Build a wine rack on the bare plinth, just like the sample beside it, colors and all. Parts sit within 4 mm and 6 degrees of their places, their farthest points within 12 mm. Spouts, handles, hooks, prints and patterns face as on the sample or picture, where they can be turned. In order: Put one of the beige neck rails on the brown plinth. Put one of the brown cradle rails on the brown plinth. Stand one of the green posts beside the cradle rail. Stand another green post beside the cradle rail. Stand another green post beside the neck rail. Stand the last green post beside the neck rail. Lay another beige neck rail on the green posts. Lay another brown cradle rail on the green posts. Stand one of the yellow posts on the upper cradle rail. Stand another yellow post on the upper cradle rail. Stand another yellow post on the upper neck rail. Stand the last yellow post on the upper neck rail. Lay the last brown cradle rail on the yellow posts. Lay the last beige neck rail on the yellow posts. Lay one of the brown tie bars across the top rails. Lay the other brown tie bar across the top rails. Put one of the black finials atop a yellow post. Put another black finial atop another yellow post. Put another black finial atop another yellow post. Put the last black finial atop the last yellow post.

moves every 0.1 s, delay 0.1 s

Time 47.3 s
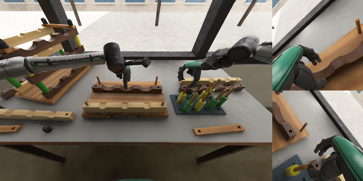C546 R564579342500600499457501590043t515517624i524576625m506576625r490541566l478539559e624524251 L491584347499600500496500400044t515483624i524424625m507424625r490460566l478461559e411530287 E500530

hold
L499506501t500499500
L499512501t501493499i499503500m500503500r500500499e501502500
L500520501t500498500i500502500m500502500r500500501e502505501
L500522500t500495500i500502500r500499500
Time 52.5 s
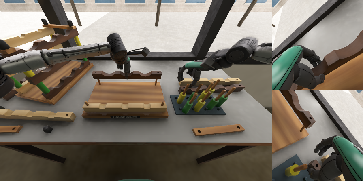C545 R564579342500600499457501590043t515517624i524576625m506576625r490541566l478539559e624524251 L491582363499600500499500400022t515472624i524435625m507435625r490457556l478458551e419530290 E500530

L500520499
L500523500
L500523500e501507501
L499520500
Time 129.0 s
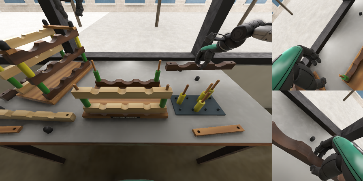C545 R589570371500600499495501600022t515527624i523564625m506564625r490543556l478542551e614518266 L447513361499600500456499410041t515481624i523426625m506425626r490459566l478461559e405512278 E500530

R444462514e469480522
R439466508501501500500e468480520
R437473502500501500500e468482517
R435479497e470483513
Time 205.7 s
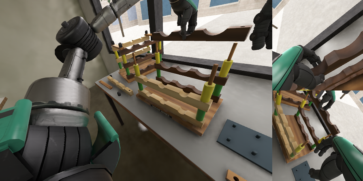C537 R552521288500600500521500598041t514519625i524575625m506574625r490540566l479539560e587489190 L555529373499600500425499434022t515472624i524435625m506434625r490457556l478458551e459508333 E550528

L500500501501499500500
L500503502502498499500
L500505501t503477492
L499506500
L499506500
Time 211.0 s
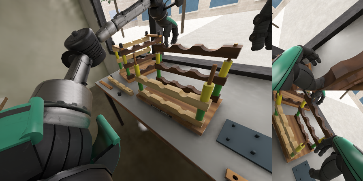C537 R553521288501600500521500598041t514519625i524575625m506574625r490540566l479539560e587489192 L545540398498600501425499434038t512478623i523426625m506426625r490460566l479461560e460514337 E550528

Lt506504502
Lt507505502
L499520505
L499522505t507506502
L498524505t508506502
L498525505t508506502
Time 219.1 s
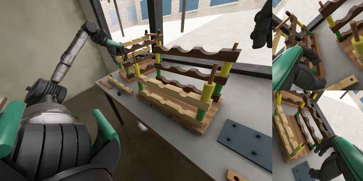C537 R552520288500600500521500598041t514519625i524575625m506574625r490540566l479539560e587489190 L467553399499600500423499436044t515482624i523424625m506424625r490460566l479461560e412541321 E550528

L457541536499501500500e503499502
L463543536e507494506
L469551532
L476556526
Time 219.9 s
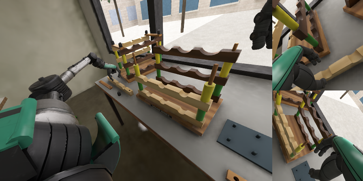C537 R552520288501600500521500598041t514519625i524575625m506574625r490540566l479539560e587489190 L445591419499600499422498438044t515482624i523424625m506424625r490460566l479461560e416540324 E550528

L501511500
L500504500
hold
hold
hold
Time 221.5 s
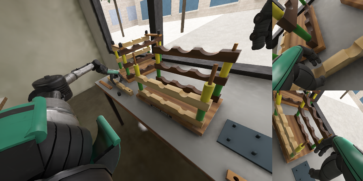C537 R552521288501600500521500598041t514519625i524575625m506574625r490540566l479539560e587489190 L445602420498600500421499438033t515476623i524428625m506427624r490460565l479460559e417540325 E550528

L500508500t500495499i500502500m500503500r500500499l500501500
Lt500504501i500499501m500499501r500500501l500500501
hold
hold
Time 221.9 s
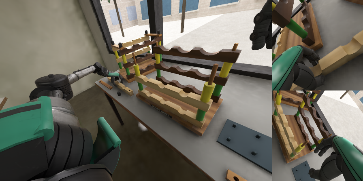C537 R552521288501600500521500598041t514519625i524575625m506574625r490540566l479539560e587489190 L445606420498600500421499438032t515475624i524428625m506428625r490460565l479461559e418540326 E550528

Lt500498500i500503500m500503500
Lt500495500i500506500m500505500
Lt500495500i500506500m500505500
Lt500495500i500506500m500505500
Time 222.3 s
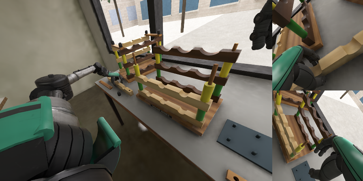C537 R552521288500600500521500598041t514519625i524575625m506574625r490540566l479539560e587489190 L445606420498600500421499438031t515476624i524430626m506430625r490460566l479461560e418540326 E550528

Lt500499500i500506500m500505500
Lt500501500i500501500m500505500
Lt500490498i499505499m500503499r500500499l500500499
Lt502479494i499508497m500505497r500500497l500500497
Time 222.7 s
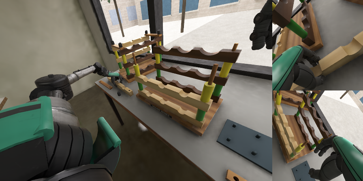C537 R552521288500600500521500598041t514519625i524575625m506574625r490540566l479539560e587489190 L445605420498600500421499438026t515476625i524435626m506435626r490460566l479461560e418540326 E550528

Lt503472491i498512496m500509496l501500497
Lt502475492m500510496r500500497
Li498514496m500511496r500500497l501499498
Lr500500497l501500498
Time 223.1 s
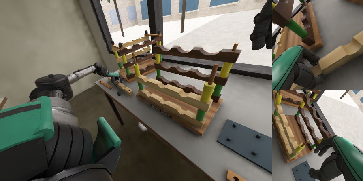C537 R552521288500600500521500598041t514519625i524575625m506574625r490540566l479539560e587489190 L445606420498600500421499438022t515472624i523435626m506435625r490460563l479461557e418540326 E550528

L500498500r500500497l500500498
L500493500t503475492r500500497l500500498
L500484500
L501468499m499511495r500499498l500499498
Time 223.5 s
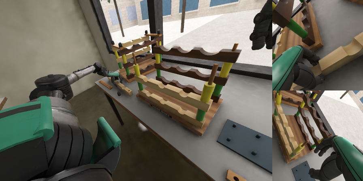C537 R552521288500600500521500598041t514519625i524575625m506574625r490540566l479539560e587489190 L445605420498600500421499438022t515472624i524435626m507435625r491460559l479460554e418540326 E550528

L500453499
L500440500
L500433500r499499499l500499499
L501430500
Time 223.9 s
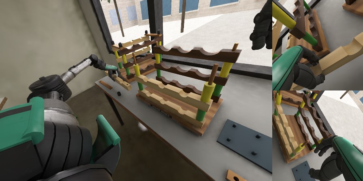C537 R552521288501600500521500598041t514519625i524575625m506574625r490540566l479539560e587489190 L445588420498600500421499438022t515472624i524435626m507435625r491459558l479459552e416540324 E550528

L501430500
L502430500r500499499l500500499
L505430499
L514432497
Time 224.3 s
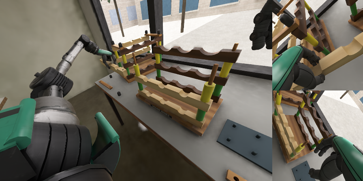C537 R552521288500600499521500598041t514519625i524575625m506574625r490540566l479539560e587489190 L445561420499600500422499438022t515472624i524435626m507435625r490458557l478458552e420534327 E550528

L524435495
L536441493500499500500
L545447492e522472503
L551455491
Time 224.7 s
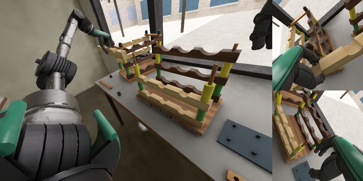C537 R552521288501600499521500598041t514519625i524575625m506574625r490540566l479539560e587489190 L454535418499600500422499437022t515472624i524435626m507435625r490458556l478459551e429523331 E550528

L555459489500500501500
L558464487
L559465486500499500500
L558468481
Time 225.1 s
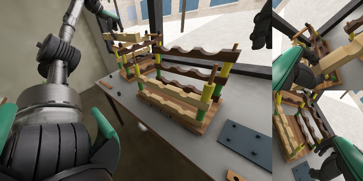C537 R552521288501600499521500598041t514519625i524575625m506574625r490540566l479539560e587489190 L475518414498600500423499437022t515472624i524435626m507435625r490458556l478459551e439513332 E550528

L556472474
L552478464500499500500e502492497
L548484456e494496497
L540492447e485503497
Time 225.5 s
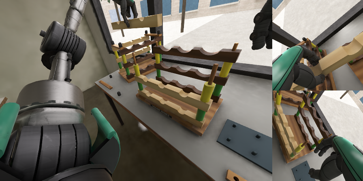C537 R552521288500600499521500598041t514519625i524575625m506574625r490540566l479539560e587489190 L498507404498600500423499436022t515472624i524435626m507435625r490458556l478459551e445508331 E550528

L533500441
L525508437499499499500
L519512436
L514516435
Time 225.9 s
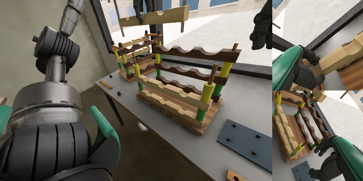C537 R552521288500600499521500598041t514519625i524575625m506574625r490540566l479539560e587489190 L513506381498600501424499435022t515472624i524435626m507435625r490458556l478459551e439510331 E550528

L512518436499500500500
L511522439
L510526446
L508529460
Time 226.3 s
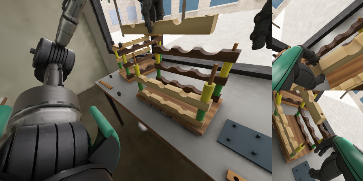C537 R552521288500600500521500598041t514519625i524575625m506574625r490540566l479539560e587489190 L519515353498600501425499434022t515472624i524435626m507435625r490458556l478459551e432517330 E550528

L505528474499499500500
L502524487
L500518495499500500500
L500510499
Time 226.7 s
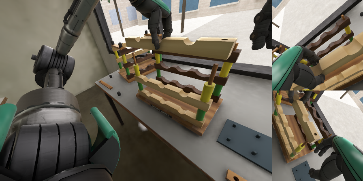C537 R552521288500600500521500598041t514519625i524575625m506574625r490540566l479539560e587489190 L521526343498600501425499434022t515472624i524435626m507435625r490458556l478459551e429521330 E550528

hold
hold
hold
hold
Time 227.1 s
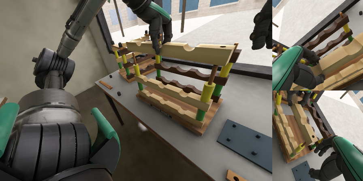C537 R552521288500600500521500598041t514519625i524575625m506574625r490540566l479539560e587489190 L521528343498600500425499434022t515472624i524435626m507435625r490458556l478459551e429522330 E550528

hold
L499498500
hold
Lt504475491m499511496r500499499
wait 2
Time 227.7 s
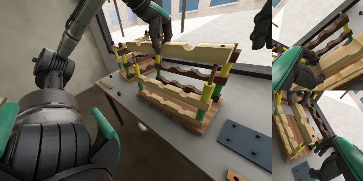C537 R552521288500600500521500598041t514519625i524575625m506574625r490540566l479539560e587489190 L521528343498600500425499434022t516472624i524435626m506435625r490457556l478459551e429522330 E550528

L500502500499499499500
L500504501499499498500
L500506501
L500506500
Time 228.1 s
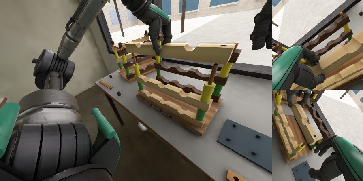C537 R552521288500600500521500598041t514519625i524575625m506574625r490540566l479539560e587489190 L521529343500600499426499433022t516472624i524435626m506435625r490457556l478459551e428522330 E550528

L500507500
L500506500
L500505500
L500505500t502476492i498514495
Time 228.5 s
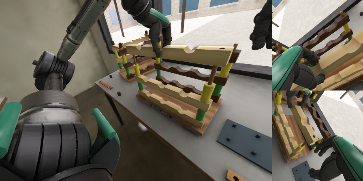C537 R552521288501600500521500598041t514519625i524575625m506574625r490540566l479539560e587489190 L521531344501600499426500433022t516472624i524435626m506435625r490457556l478459551e427524330 E550528

hold
hold
L500500500
L499496499500500500500
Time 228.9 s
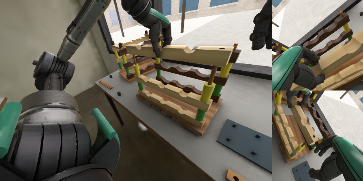C537 R552521288500600500521500598041t514519625i524575625m506574625r490540566l479539560e587489190 L521531344501600499426500433022t516472624i524435626m506435625r490457556l478459551e427524330 E550528

L499494499
L500493499
L500495499
hold
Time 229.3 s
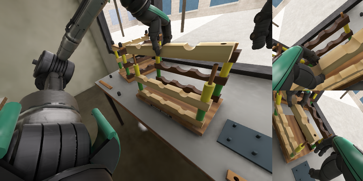C537 R552520288500600500521500598041t514519625i524575625m506574625r490540566l479539560e587489190 L521529343501600499426500433022t516472624i524435626m506435625r490457556l478459551e427523330 E550528

L500498500500501500500
L500498501500502500500
L500498501500502500500
L499499500500502500500t501476492
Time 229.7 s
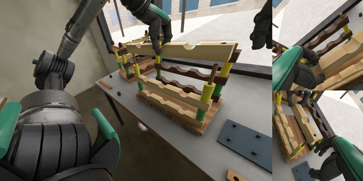C537 R552521288500600500521500598041t514519625i524575625m506574625r490540566l479539560e587489190 L521529343501600499424500434022t516472624i524435626m506435625r490457556l478459551e427523330 E550528

hold
hold
hold
L501500500501499501500
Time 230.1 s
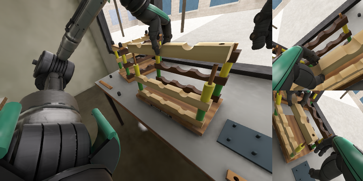C537 R552521288500600500521500598041t514519625i524575625m506574625r490540566l479539560e587489190 L521529343501600499424500436022t515472624i524435626m506435625r490457556l478459551e427523330 E550528

L502501500501498502500
L501504499
L500505499
L500506500
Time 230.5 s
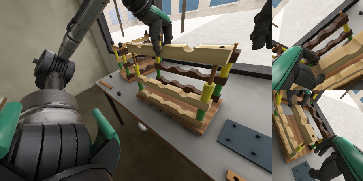C537 R552521288500600500521500598041t514519625i524575625m506574625r490540566l479539560e587489190 L521531343499600500425499434022t515472624i524435626m506435625r490457556l478459551e428523330 E550528

L500506500
hold
L500501499
hold
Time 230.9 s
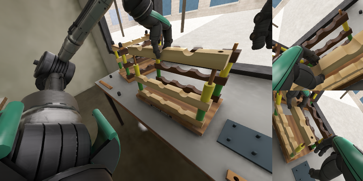C537 R552521288500600500521500598041t514519625i524575625m506574625r490540566l479539560e587489190 L521533343499600500425499434022t515472624i524435626m506435625r490457556l478459551e427524330 E550528

hold
L500503500t503468487i498518494m499515493
L500508500t503466486m499516493
L501515500
L501518500i497518493
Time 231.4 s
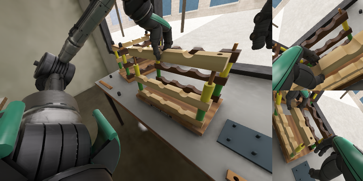C537 R552521288500600500521500598041t514519625i524575625m506574625r490540566l479539560e587489190 L521536344499600500425499434022t515472624i524435626m505435625r490457556l478459551e426525330 E550528

L501517500
L501511499
L500505499
hold
